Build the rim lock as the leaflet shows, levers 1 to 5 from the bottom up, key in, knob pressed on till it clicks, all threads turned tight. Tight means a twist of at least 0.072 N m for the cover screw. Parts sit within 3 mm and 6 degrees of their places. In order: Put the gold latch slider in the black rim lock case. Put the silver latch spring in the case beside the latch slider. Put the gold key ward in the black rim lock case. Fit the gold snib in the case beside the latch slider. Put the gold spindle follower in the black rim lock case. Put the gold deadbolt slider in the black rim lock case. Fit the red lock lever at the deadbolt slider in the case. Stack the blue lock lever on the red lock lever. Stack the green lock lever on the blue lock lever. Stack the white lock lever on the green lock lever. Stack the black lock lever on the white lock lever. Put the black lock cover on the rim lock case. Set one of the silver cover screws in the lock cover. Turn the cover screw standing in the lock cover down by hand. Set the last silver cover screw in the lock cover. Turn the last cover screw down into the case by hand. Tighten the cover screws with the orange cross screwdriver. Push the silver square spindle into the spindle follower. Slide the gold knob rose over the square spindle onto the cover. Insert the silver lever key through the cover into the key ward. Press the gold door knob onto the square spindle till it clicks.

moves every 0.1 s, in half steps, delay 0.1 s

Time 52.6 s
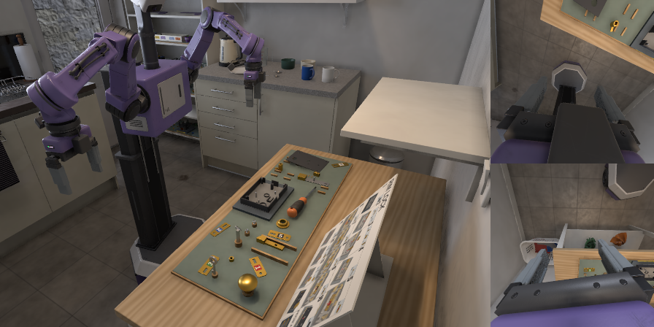C530 R398604410500600500531500595094e408537493 L505608561500600500469500405094e462536631

hold
B500500495
B500500483
B500500466
R494500499 L497500496 B500500450
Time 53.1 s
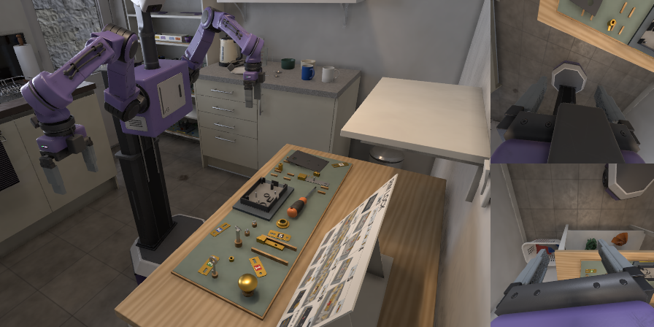C530 R390603410500600500536500593094e403537492 L504608556500600500464500407094e464536627

B500500439
L496498495 B500500433
R496500500 B500500431
B500500435
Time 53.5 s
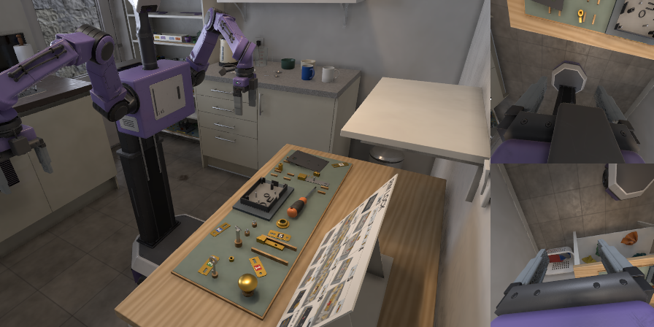C530 R354604412500600500553500585094e383537490 L494608533500600500447500415094e469536611

B500500443
R502500501 B500500456
B500500471
R506498501 L503502502 B501500488
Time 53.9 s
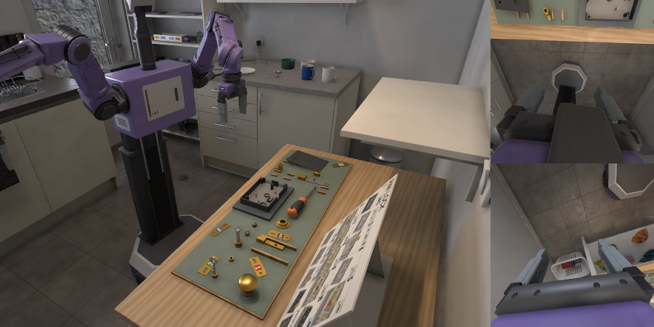C530 R329604419500600500564500577094e369537492 L485608519500600500436500423094e471536600

R509498500 L504502505 B506500498
B517500500
L506502501 B530500499
B541500498
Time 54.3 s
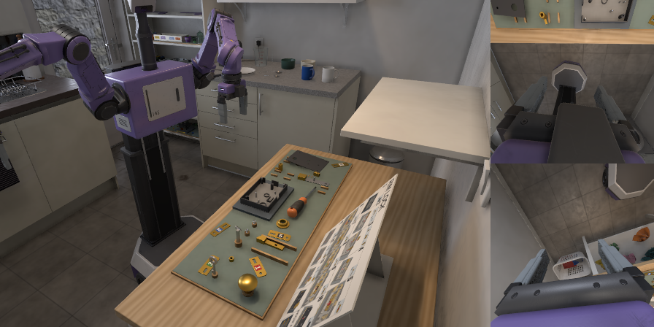C530 R334603416500600500565500576094e374537488 L489608515501600499435500424094e476536595

B550500497
B558500496
B563500496
B565500496
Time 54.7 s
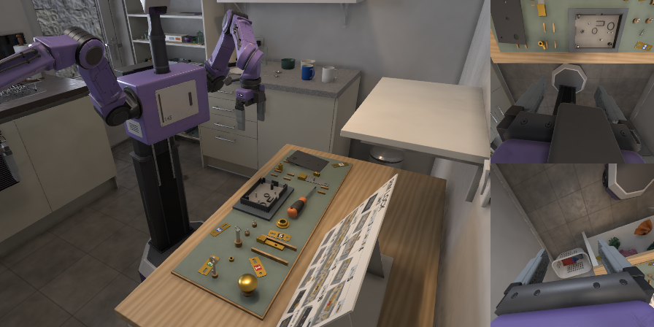C530 R351604400500600500565500576094e392537472 L508608498500600500435500424094e494536579

R500500500 B565500496
B563500496
B557500496
B549500496
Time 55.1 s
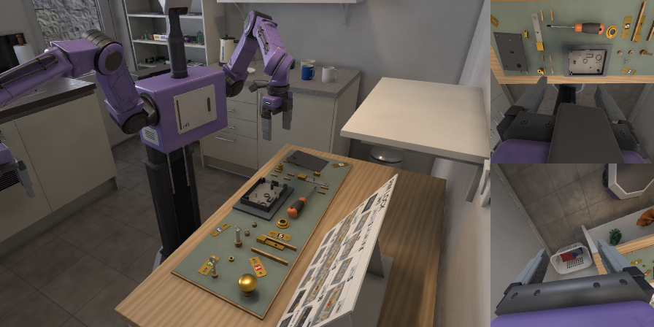C530 R370604382500600500566500575094e411537455 L528608479500600500434500425094e515536561

B539500497
B528500498
B516500499
hold
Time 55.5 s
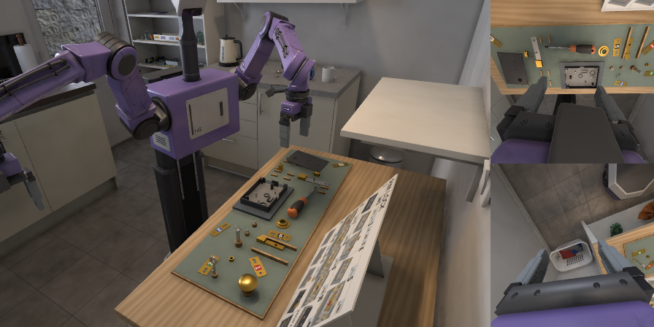C530 R378604374500600500567500574094e419537446 L537609469500600500433500426094e524536551

hold
hold
hold
hold
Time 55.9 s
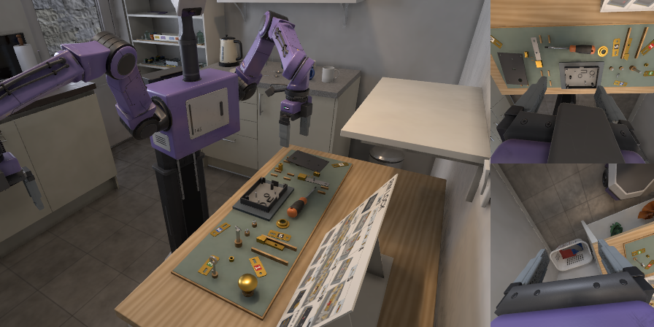C530 R377604375500600500567500574094e419537446 L536608470500600500433500426094e524536551

hold
hold
hold
R518506508500486500500 L507512513
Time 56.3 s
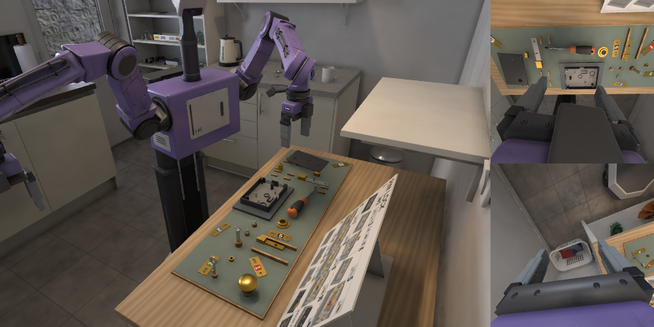C530 R378604375500600500567500575094e420537446 L536608470500600500433500425094e524536552

R541514514500470500460 L519530524500500500460
R575526526500448500460 L536556546500500500460
R601534536500430500460 L550578562500500500460
R618540543500416500477e552480554 L559592574500502500461
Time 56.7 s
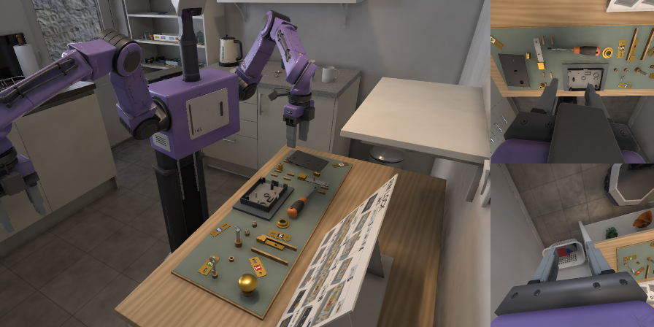C530 R387607377500600500548500588052e424534451 L541615475500600500433500425036e527536555

R628544546500408500500 L563598581
R630546545500406500500 L562600583
R630548545500406500500 L562600583e550522542
R629548547500406500500 L562600583500502500500
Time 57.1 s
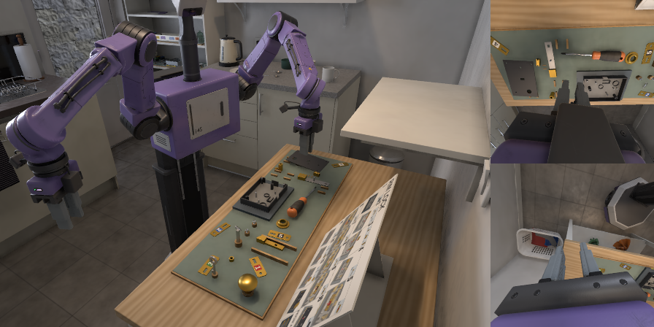C530 R407615384500600500499500600031e431532460 L551631488500600500433500426015e534538561

R631546548500404500500e529492546 L562600583
R632546546501404498500e526494540 L561600580
R632546546501404498500 L557596575
R630548545501406498500 L549586564
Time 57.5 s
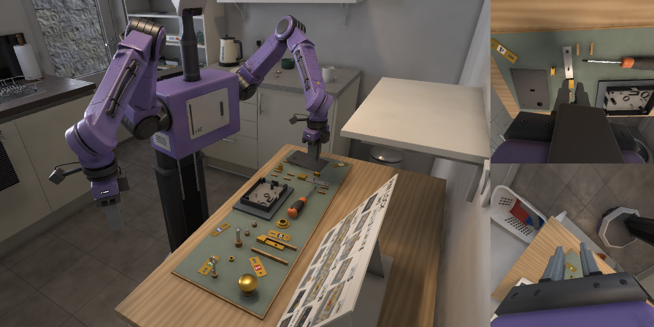C530 R428622392500600500449500586031e436531467 L561647501500600500432500427015e542543567

R630548545501406498500 L539572554
R630548545500406500500e517502514 L526556535
R632548546501404498500e521506507 L515542522
R632548546501404498500 L507526508
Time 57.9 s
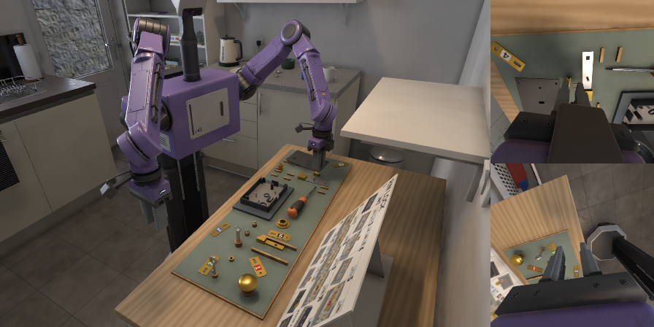C530 R449630399499600500413499549031e439531470 L566657508500600500432500427015e546547568

R632548546501406498500
R630548545501406498500
R632546546501406498500e529520484 L500500500500502500500
R632546546501404498500e536524481
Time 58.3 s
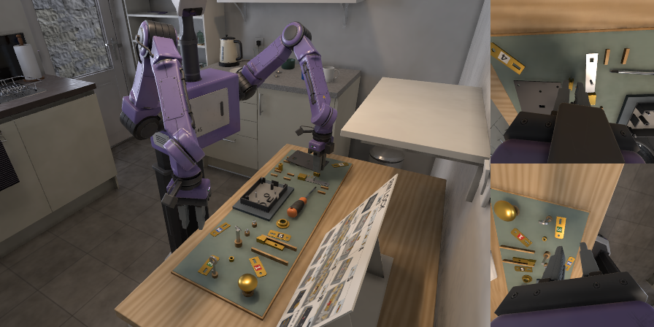C530 R469638406499600500400499499031e443533468 L566659508500600500432500427015e547547567

R633548545501404498500e532528472
R632548546501406498500e520530452 L500500500500500500500
R633550545501406498500e512536433
R630548543499408497500e509542423
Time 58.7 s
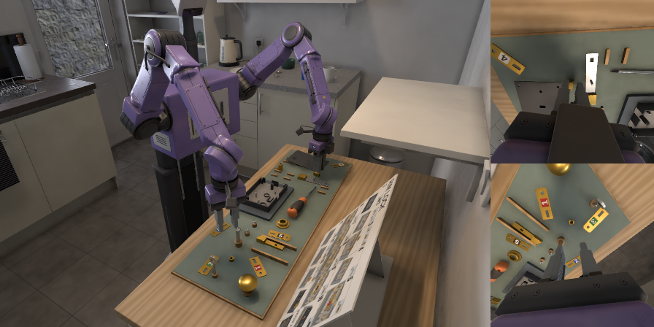C530 R490645414498600500414499449031e447538462 L566659508500600500432500427015e547547567

R623548539500414496500e513552420
R603548533500428496500e512556424
R579550523499446497500e513558432
R548546513499468497500e509548448
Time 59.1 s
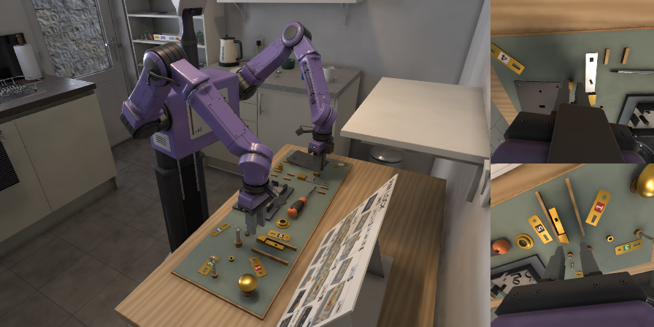C530 R508653420499600500444500417031e450546451 L566659508500600500432500427015e547547567

R523538504499484497500e504534463
R507526499e501520478
hold
hold
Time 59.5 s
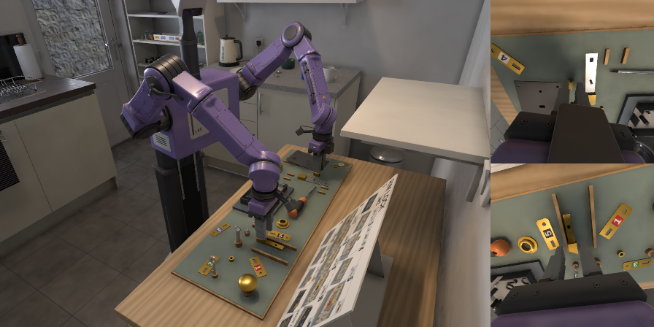C530 R510658420500600500450500414031e450551446 L566659508500600500432500427015e547547567

hold
hold
R500512500
R498524499
R497530501
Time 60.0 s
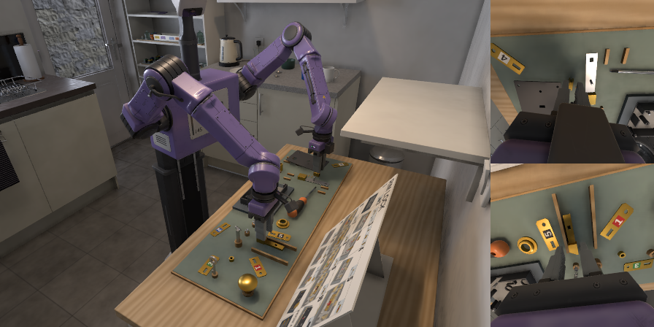C530 R511659420500600500450500414031e451551446 L566659508500600500432500427015e547547567

R498528499
R500520500
R500510500
hold
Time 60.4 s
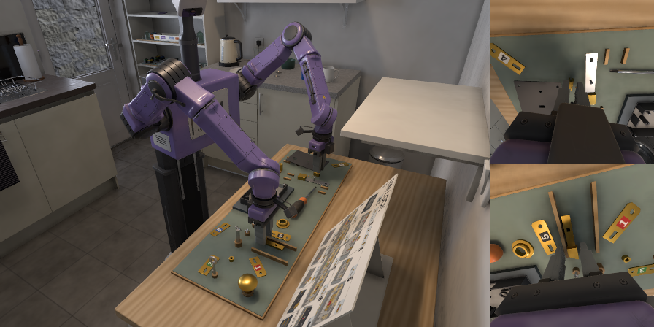C530 R510663420500600500450500414031e452553445 L566659508500600500432500427015e547547567

hold
R500506500502500501478
hold
hold
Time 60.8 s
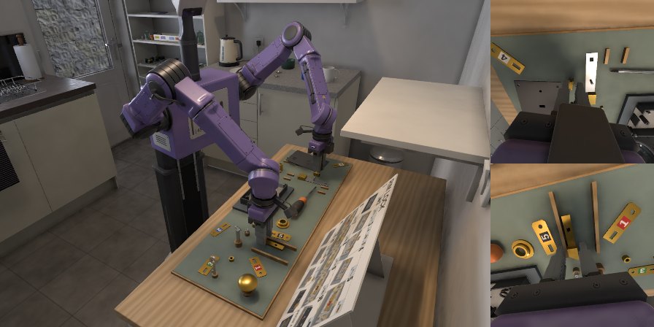C530 R510663420500600500450500414018e452553445 L566659508500600500432500427015e547547567

hold
hold
hold
R499490502
R500476500500502500500
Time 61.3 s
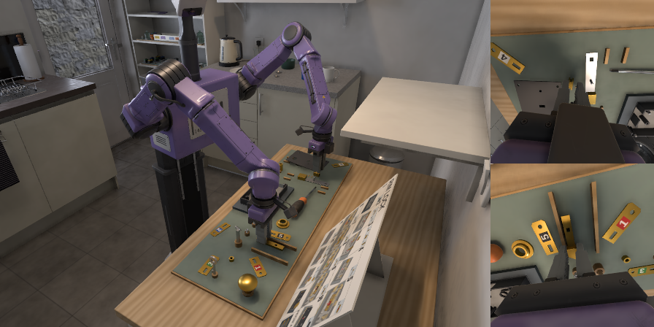C530 R510663420500600500450500414018e452553445 L566659508500600500432500427015e547547567

R497462494500516500500
R495458488500528500500
R493482487500532500500
R497512489500524500500
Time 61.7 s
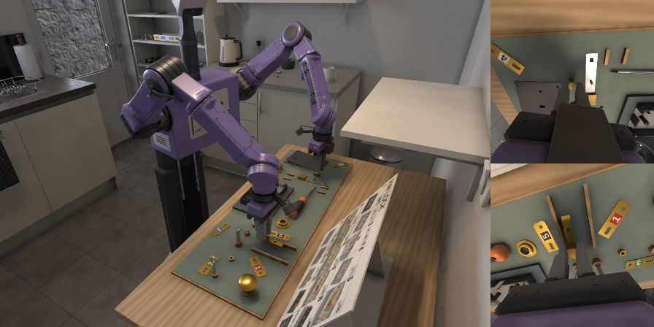C530 R510658419500600500440500420018e450550446 L566659508500600500432500427015e547547567

R498530492500516500500
R500530496
hold
R499508502498500499500
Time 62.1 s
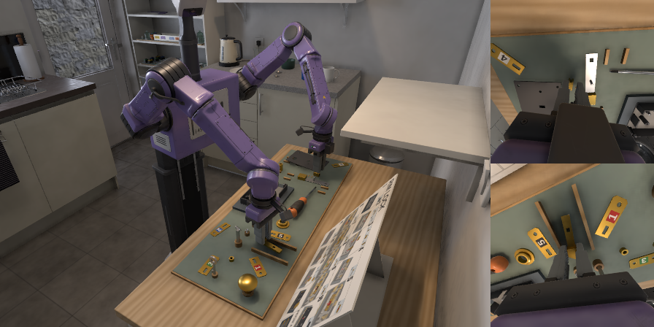C530 R510662418500600501435500424018e452553445 L566659508500600500432500427015e547547567

hold
hold
hold
R500500500500500500513
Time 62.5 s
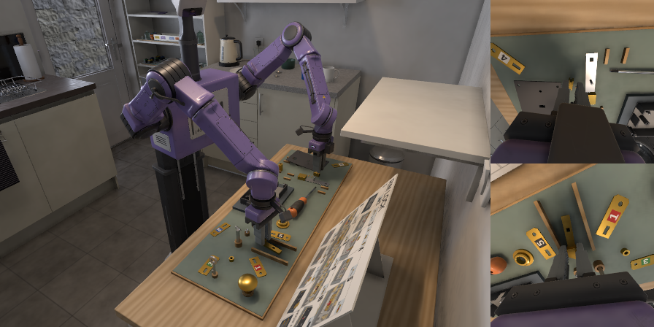C530 R510663418500600500435500424018e452552445 L566659508500600500432500427015e547547567

hold
hold
hold
R500498500
R504482497
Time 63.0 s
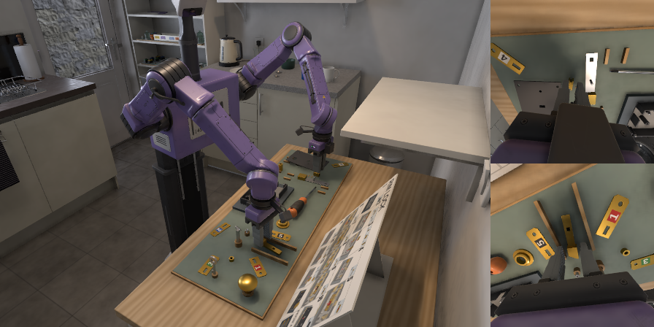C530 R509662418500600500435500424031e452552445 L566659508500600500432500427015e547547567

R509464491500500500491
R526460478
R540470465
R539492467
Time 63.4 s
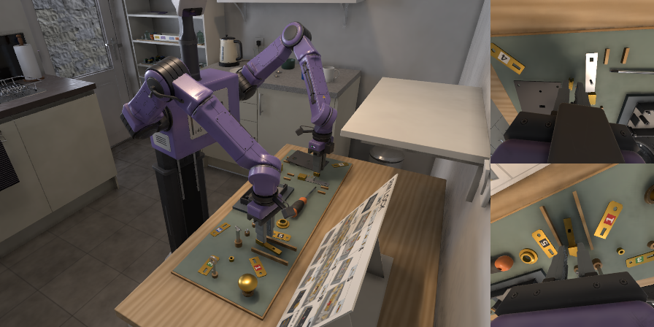C530 R513657416500600500435500424022e452552445 L566659508500600500432500427015e547547567

R527510476
R513514489
R505510496500500500500
hold
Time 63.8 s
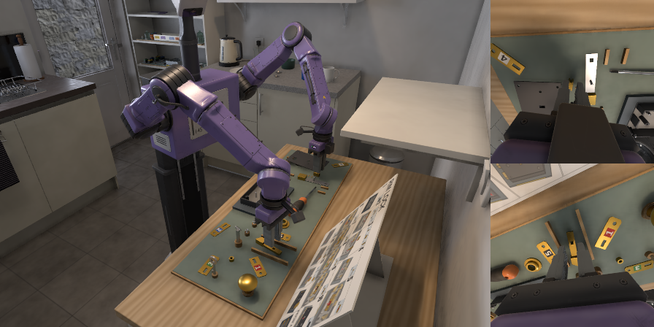C530 R516659413500600500435500424022e454556444 L566659508500600500432500427015e547547567

R500500500
hold
hold
R500516500
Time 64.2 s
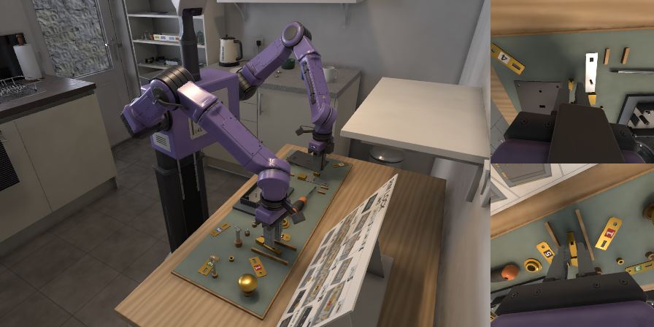C530 R516659413500600500435500424022e454556444 L566659508500600500432500427015e547547567

R500530500e515514502
R500540500
R500538500
R500526500
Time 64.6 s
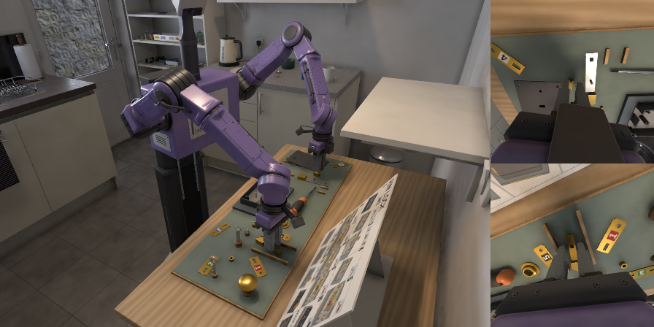C530 R516664413500600500435500424022e456559444 L566659508500600500432500427015e547547567

hold
hold
R500500500
R500500500500500500484
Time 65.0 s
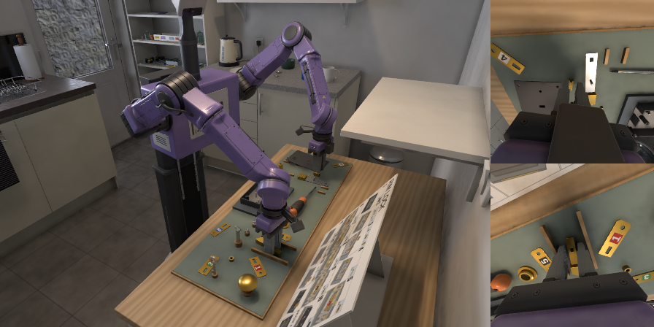C530 R516665413500600500435500424022e457560443 L566659508500600500432500427015e547547567

hold
hold
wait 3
Re492504489
Re477510471
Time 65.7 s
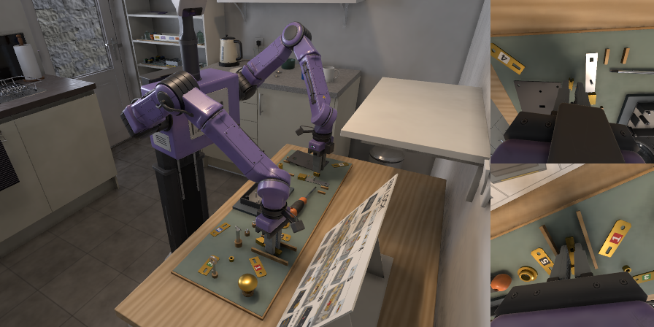C530 R516666413500600500435500424014e457560443 L566659508500600500432500427015e547547567

Re465520453
Re454530442
Re452538439
Re451544440
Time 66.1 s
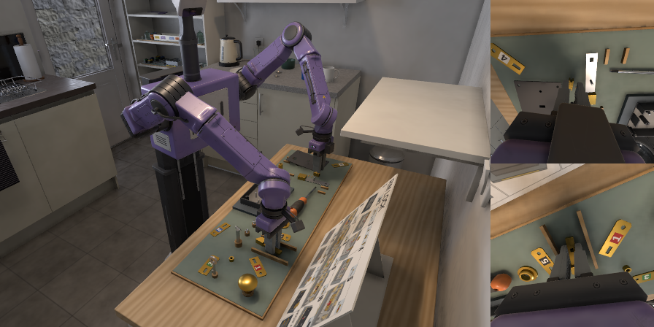C530 R516666413500600500435500424014e450564435 L566659508500600500432500427015e547547567

Re452550443
Re452558446
R501488498e459546459
R501470498e470522476
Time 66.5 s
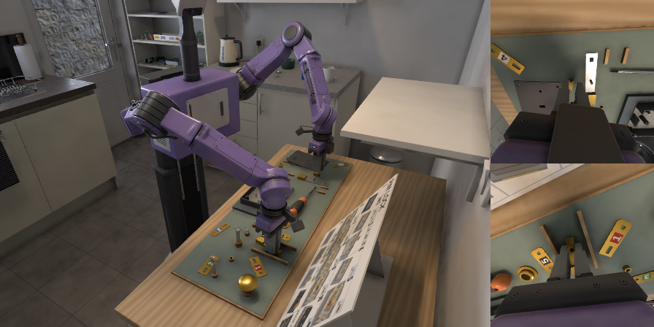C530 R516665413500600500435500424014e443572427 L566659508500600500432500427015e547547567

R502450517500512500500
R505436549500530500500
R509438583500552500500
R511452612500568500500
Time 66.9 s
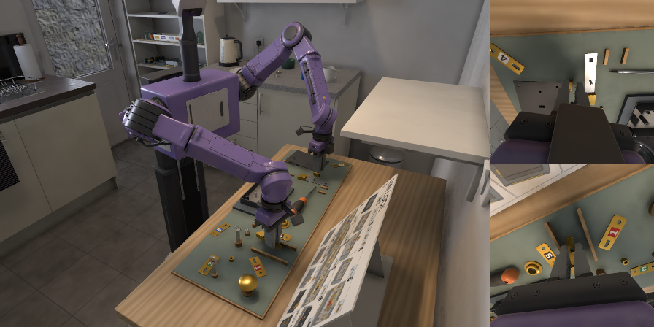C530 R517658416500600500429500430014e441567428 L566659508500600500432500427015e547548567

R512468626499578502500
R511476632501582503500
R512480635502584501500
R512480635502586501500
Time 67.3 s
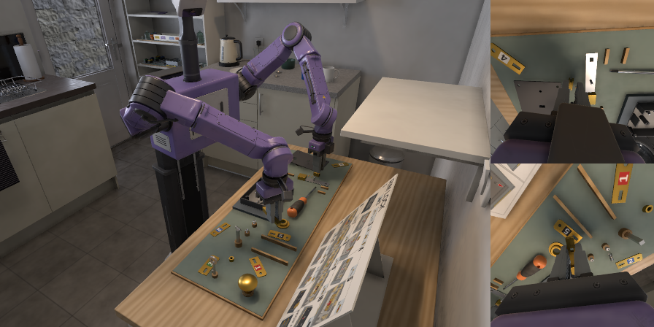C530 R519653436500600500406500465014e446556438 L566659508500600500432500427015e547548567

R512480638500586500500e540444584
R512480638500586500500
R513484633500584500500
R511488628502582501500
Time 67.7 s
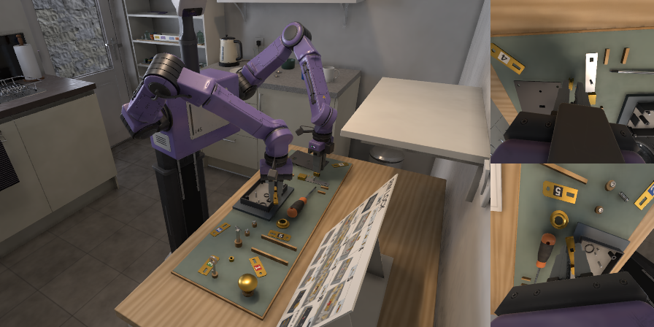C530 R521649458500600499401500511014e452547452 L566659508500600500432500427015e547547567

R508504608502570501500
R508522580502552501500e532498554
R505536549500532500500e527510529
R502536524e521514512
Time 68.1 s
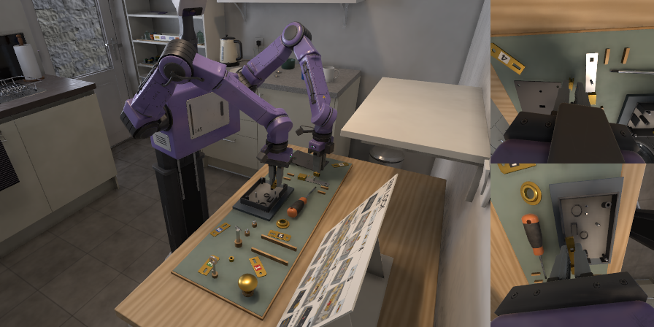C530 R523650474499600500411500546014e457545463 L566659508500600500432500427015e547547567

R501528510
hold
hold
hold
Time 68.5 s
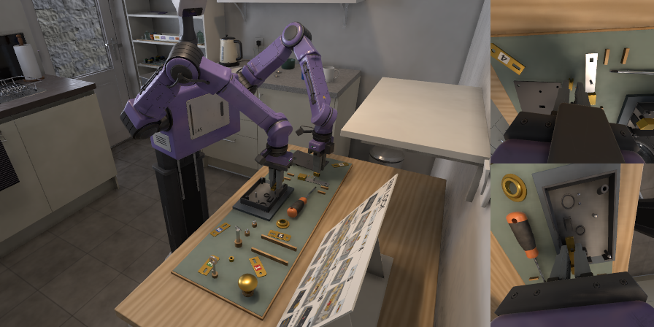C530 R523655476500600500413500550014e459547463 L566659508500600500432500427015e547547567

hold
R500502500
R500504500
R500508500
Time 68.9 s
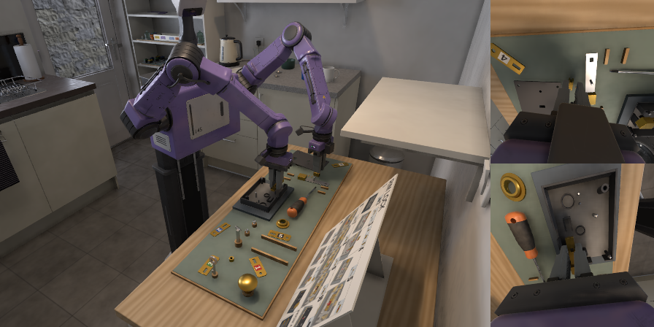C530 R523655476500600500413500550014e460547463 L566659508500600500432500427015e547547567

R500510500
R500510500
hold
hold
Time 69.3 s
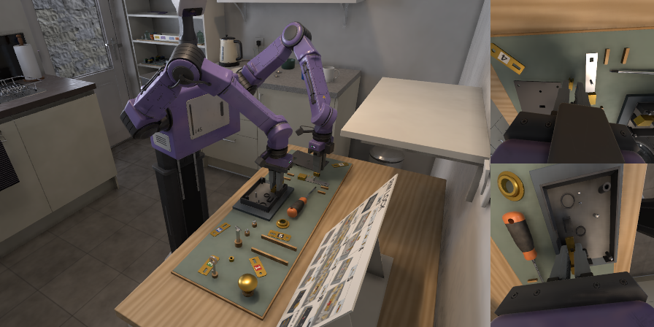C530 R523657476500600500413500550014e460547463 L566659508500600500432500427015e547547567

hold
hold
R498510499
R498520499
R500528500
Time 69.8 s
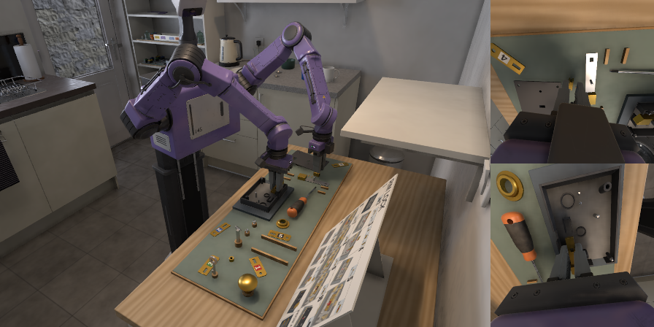C530 R523658476500600500413500550014e461548463 L566659508500600500432500427015e547547567

R500526500
R500518500
hold
hold
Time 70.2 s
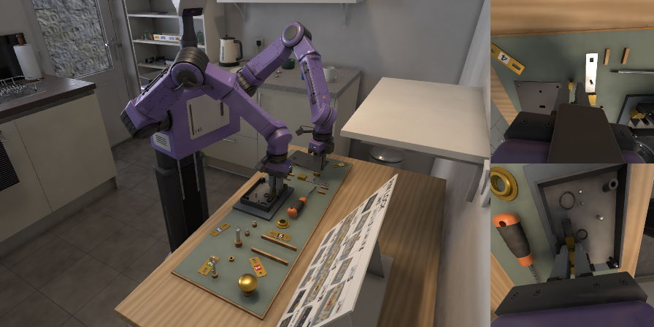C530 R523662476500600500413500550014e463550463 L566659508500600500432500427015e547547567

hold
R500500500500500500510
R500500500500500500504
R500498500
R500480500
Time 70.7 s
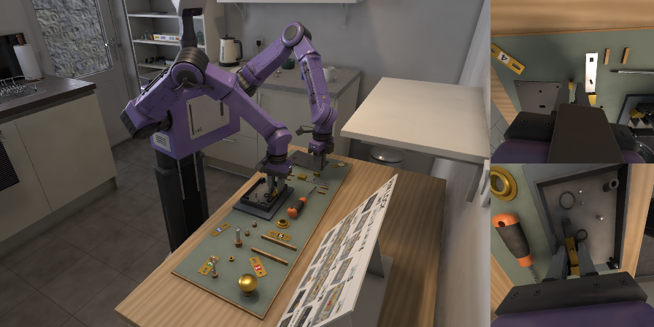C530 R523662476500600500413500550024e463550463 L566659508500600500432500427015e547547567

R498458499
R493426492500502500500
R483408477500504500510
R459426450500510500511
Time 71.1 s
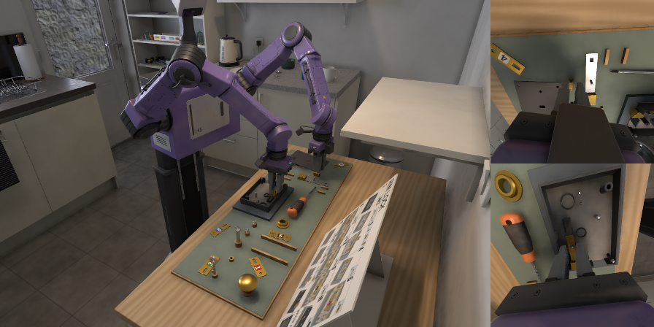C530 R523655475500600500414500550020e457545463 L566659508500600500432500427015e547547567

R438460422502514501500
R424496402502518501500
R418518392502518501500 L500500500
R415528390500520500500
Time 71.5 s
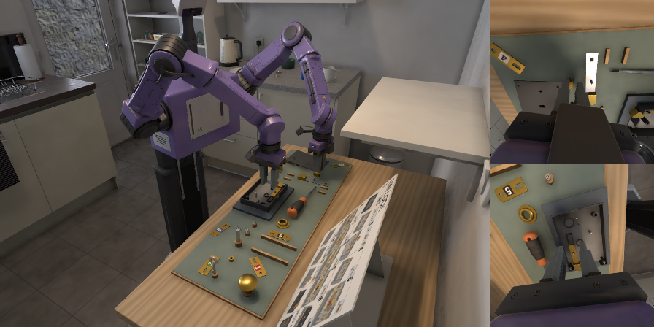C530 R513648463500600500418500557029e447540456 L566659508500600500432500427015e547547567

R414532392500520500500
R416532396500518500500
R419532400499518502500
R431532411499516502500
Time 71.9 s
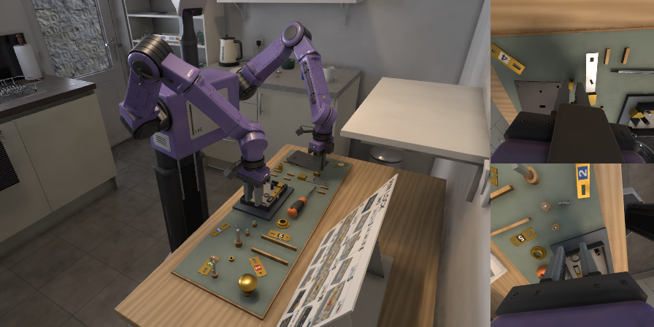C530 R500653446501600501424500565029e438540449 L566659508500600500432500427015e547547567

R443530427499514502500
R461528451
R476526473
R491518488
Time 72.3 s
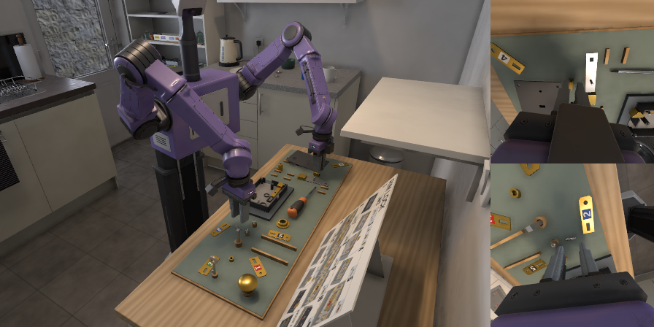C530 R491658435500600501429500570029e434542444 L566659508500600500432500427015e547547567

hold
hold
hold
hold
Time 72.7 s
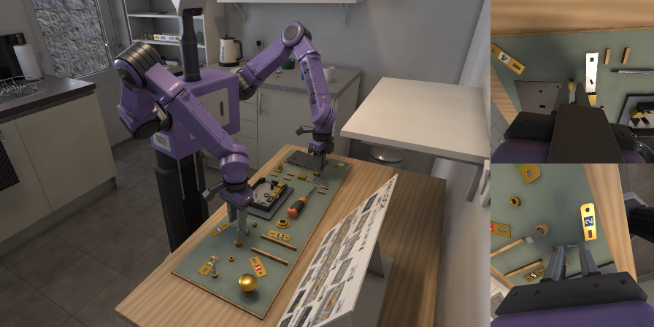C530 R491660434500600500429500570029e435543444 L566659508500600500432500427015e547547567

R500512500500494500503
R501524498500490500500
R501530498500490500500
R499528497
R500518500
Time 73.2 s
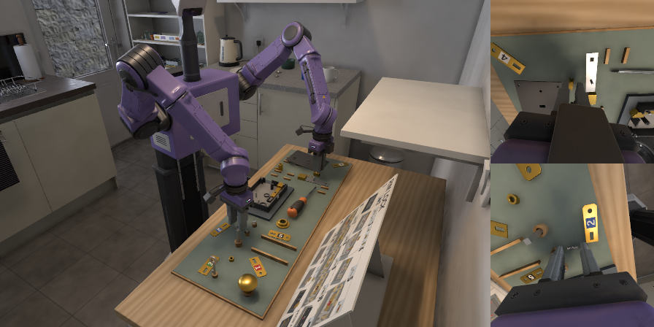C530 R491663434500600500426500567032e437545443 L566659508500600500432500427015e547547567

hold
hold
hold
R500500500500500500487
